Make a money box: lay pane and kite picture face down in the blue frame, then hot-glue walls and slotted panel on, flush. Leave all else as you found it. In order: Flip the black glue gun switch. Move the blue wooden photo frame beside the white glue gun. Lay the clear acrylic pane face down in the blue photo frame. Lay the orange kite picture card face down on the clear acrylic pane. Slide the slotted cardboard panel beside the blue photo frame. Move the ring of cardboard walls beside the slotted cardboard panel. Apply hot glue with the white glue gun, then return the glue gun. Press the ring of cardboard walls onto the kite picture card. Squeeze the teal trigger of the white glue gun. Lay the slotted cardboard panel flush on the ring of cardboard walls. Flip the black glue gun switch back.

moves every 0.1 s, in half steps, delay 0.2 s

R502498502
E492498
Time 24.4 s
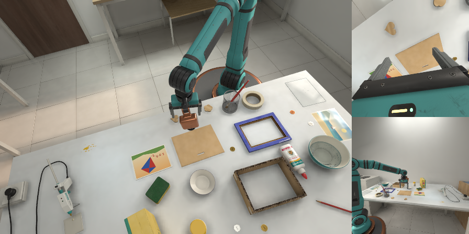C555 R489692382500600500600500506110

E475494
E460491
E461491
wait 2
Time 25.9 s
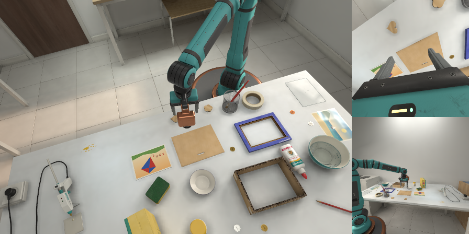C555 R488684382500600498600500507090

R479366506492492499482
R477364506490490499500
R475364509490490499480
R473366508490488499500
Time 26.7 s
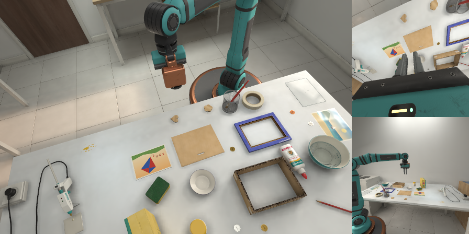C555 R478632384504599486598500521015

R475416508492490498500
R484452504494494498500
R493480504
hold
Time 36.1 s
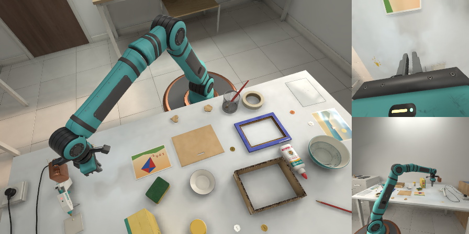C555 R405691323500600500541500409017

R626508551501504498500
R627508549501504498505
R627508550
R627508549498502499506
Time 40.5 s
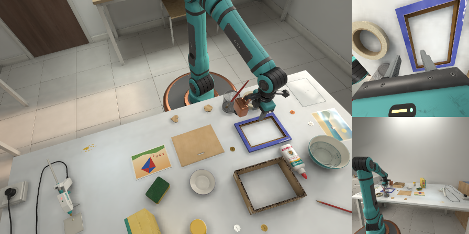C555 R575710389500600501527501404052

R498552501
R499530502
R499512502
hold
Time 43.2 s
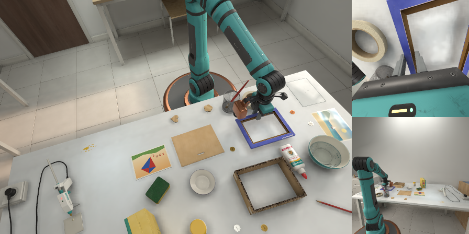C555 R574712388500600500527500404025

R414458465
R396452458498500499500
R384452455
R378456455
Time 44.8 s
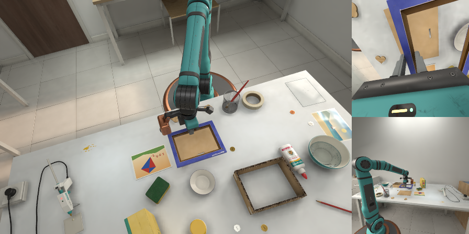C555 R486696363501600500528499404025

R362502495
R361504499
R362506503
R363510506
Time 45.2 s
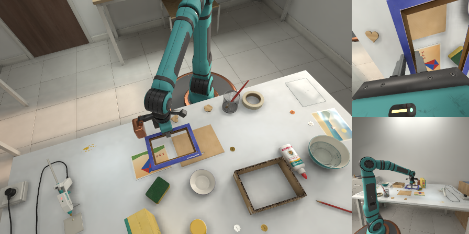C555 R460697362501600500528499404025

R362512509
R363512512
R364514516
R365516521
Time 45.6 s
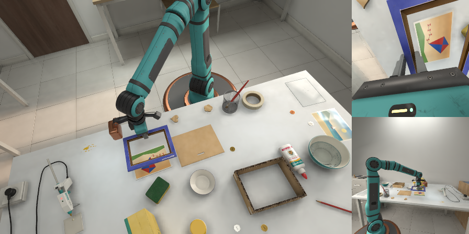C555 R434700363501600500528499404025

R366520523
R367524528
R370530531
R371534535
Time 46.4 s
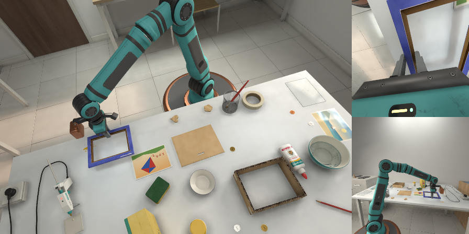C555 R384711373501600500528499404025

R439550521
R472544510
R495528503
R502510501
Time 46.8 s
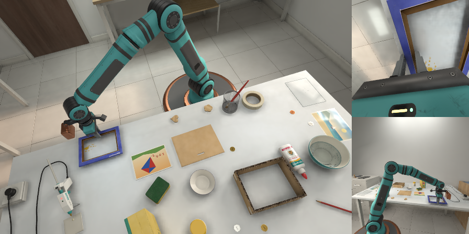C555 R371721378500600500529500404025

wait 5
R501496502
hold
hold
R502496501
R502498501500500500525
hold
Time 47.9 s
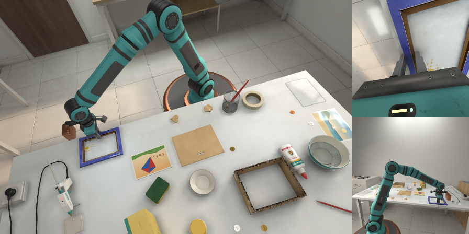C555 R371722378500600500529500404025

hold
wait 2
R502484501
R504470501
R529458494500492500500
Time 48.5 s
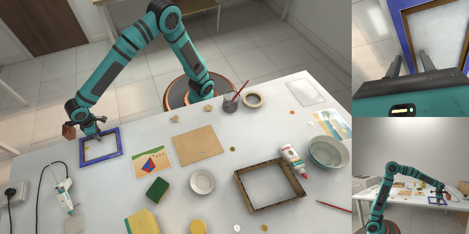C555 R371723377500600500529500404050

R564454482500482500500
R600458469500470500500
R619464464500464500500
R629472461500460500500
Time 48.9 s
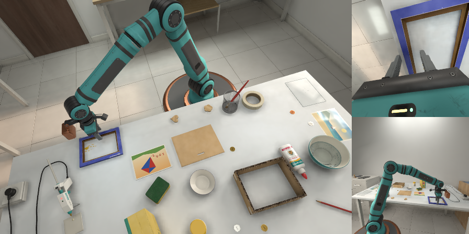C555 R376717376500600500534500406050

R635474462500458500503
R637476464498458499500
R636478467498460499503
R638482471498460499500
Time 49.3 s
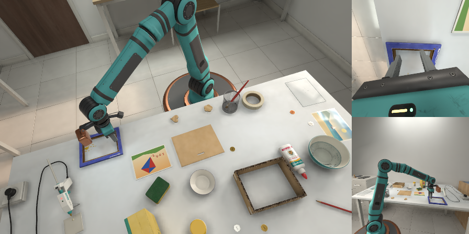C555 R403710368499600500559501420053

R639482475499460499503
R642484480499460499500
R642486482500460497503
R642488487499460498500
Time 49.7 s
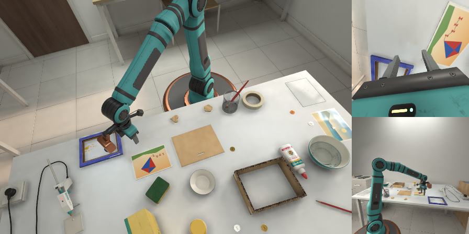C555 R429707362499600500579500438059

R643488490499460498503
R643488495499460498500
R644490497499462498504
R644492501499462498500
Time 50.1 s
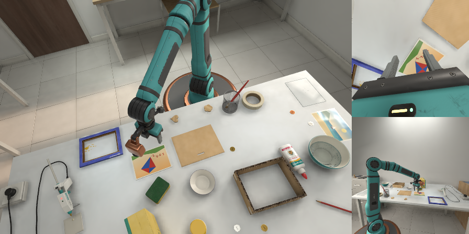C555 R456705359499600500592500461065

R644492505499460498503
R642490508500460498500
R642492512500460498503
R642492515500462498500
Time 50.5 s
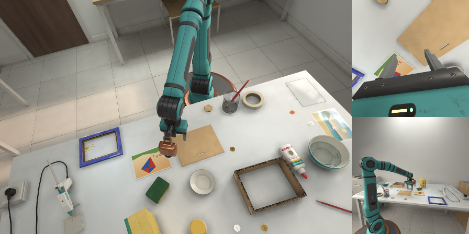C555 R483704360499600500599501486072

R643494518500462498504
R641494524500462498500
R640494526500460498503
R639494529500460498500
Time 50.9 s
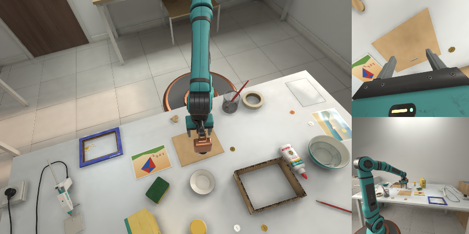C555 R509703362499600500599501512079

R639496531500460498504
R637498536501460498500
R639498540501460498500
R636498543501460498500
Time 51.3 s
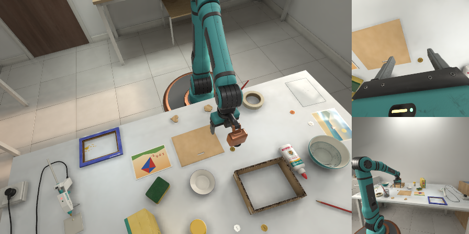C555 R536702368499600500593501538086

R636498547499460497503
R634498550500460496500
R632498553501460496500
R631500555501458498500
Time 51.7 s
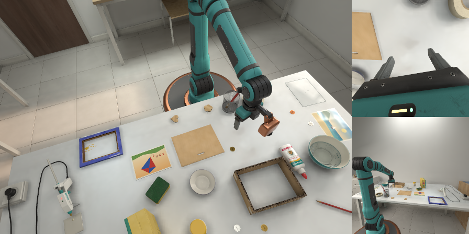C555 R562702376499600499579501561089

R629500561501458499500
R628502564501458499500
R628502567500458497500
R625502569501458497500
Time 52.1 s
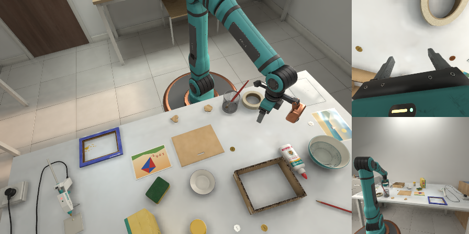C555 R583702385499600500563501578089

R623502574501458497500
R621506576502458499500
R617510579501456497500
R616512581501456497500
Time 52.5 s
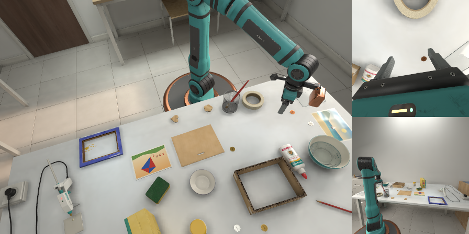C555 R610703400499600499535501594089

R613514585501454498500
R611516588502454500500
R609518587502454498500
R598518582502460498500
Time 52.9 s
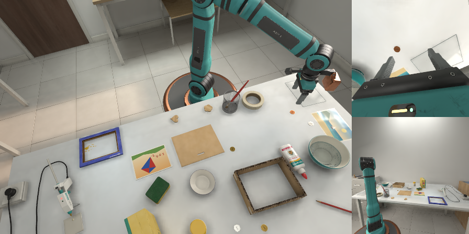C555 R631706415500600499506501600089

R584514571500466498500
R557510549500476498500
hold
hold
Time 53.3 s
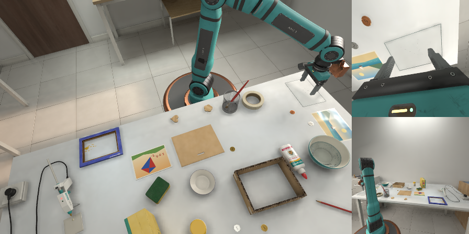C555 R649710430500600499481501598089

R500498500
hold
hold
hold
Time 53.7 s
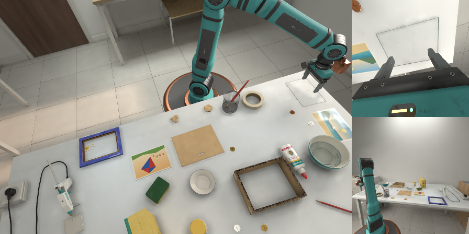C555 R651710431500600500478500597089

R498514502
R496532501
R496550501
R496556501
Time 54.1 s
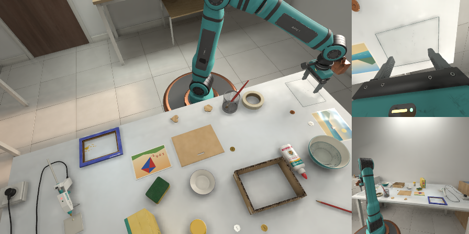C555 R651713431500600500478500597089

R496548501
R496532501500500500500
R498514502
R499504504500502500500
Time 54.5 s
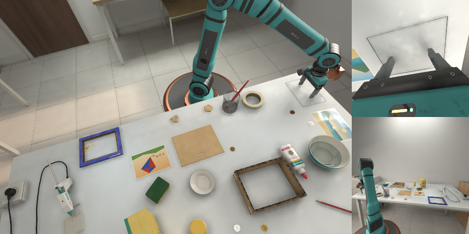C555 R651722431500600500478500598089

R500504508500508500500
R501504513500518500500
R502504519500528500500
R502504525500536500500
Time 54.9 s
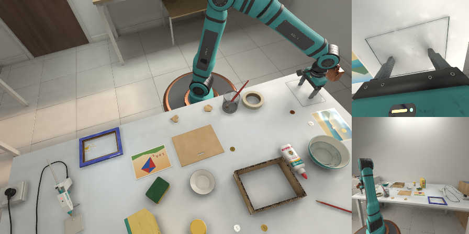C555 R651722432500600500482500598089

R502504529500540500500
R502504528500542500500
R504504528500544500500
R504504528500544500500
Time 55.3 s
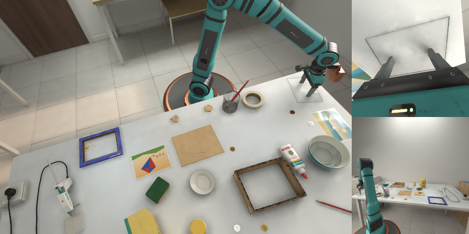C555 R652722437500600500506500600089

R502504528500542500500
R500504529500542500500
R500504529500542500500
R499504528500544500500
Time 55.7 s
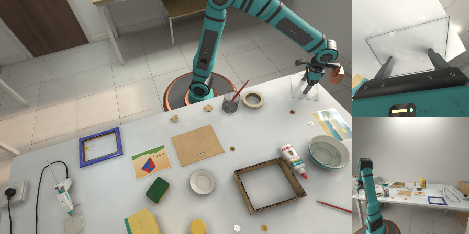C555 R652722441500600500533500594089

R497504528500542500500
R496504527500542500500
R494504529500542500500
R492504527500544500500
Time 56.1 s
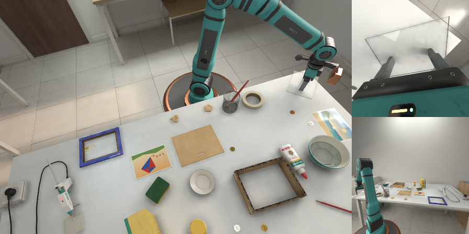C555 R653722446500600500554500584089

R488504527500542500500
R488504528500542500500
R487504526500542500500
R484504526502542501500
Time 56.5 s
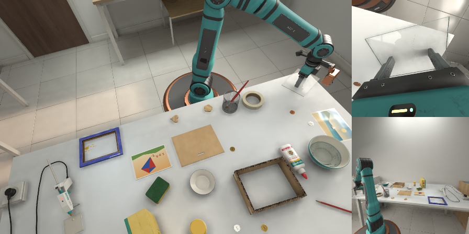C555 R651722451500600500577500564089

R483504524502542501500
R480504525500540500500
R482504522500536500500
R485504518500528500500
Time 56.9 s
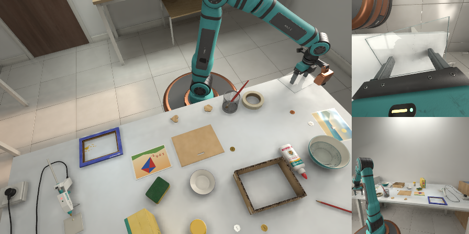C555 R648722455500600500591500541089

R491504512500518500500
hold
hold
hold
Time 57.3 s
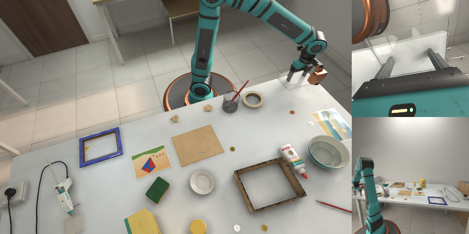C555 R647722457500600500596500529089

R498488501
R497470503499498502500
R494454507494492507500
R490448512487482515500
R488448517479472525500
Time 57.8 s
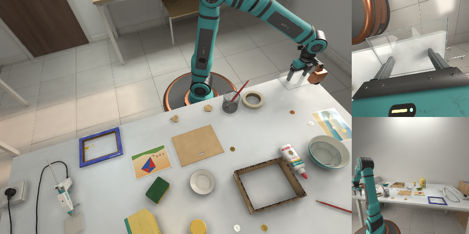C555 R646720458499600500596501530089

R484452522472464530489
R483458525468458534500
R481466526465456534478
R485472526464456535500
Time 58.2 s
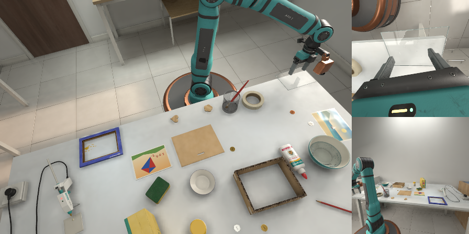C555 R645711460487598487589517543089

R485476526462456532488
R486478525460458532500
R486480525458458530488
R489482525458458528500
